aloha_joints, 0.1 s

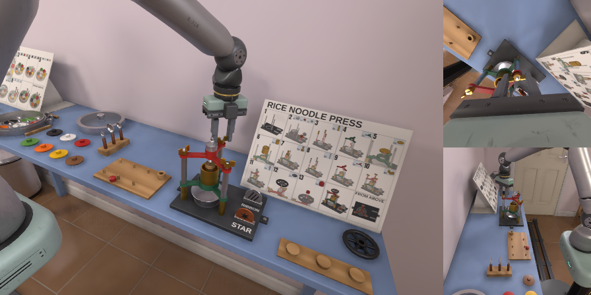R joints 44 28 11 93 -6 59 -78, 478 -315 190, 0 0 -100, 74 -68 0, 35. Torso joints 518. Base. Camera -41 -518 490, 80 31 -51, 41 -91 9
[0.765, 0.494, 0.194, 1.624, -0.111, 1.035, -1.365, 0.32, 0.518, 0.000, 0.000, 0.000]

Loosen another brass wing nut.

[0.806, 0.503, 0.252, 1.617, -0.145, 1.048, -1.618, 0.00, 0.518, 0.000, 0.000, 0.000]
